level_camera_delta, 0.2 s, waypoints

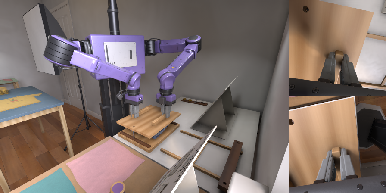R -68 350 722, 0 100 0, -77 0 64, 16. L 106 351 712, 0 100 0, 77 0 -64, 16. Base. Camera 1239, -1 32 95, 100 3 0

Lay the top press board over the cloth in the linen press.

R497500503500500500484 L497500503500501500484 B500500500
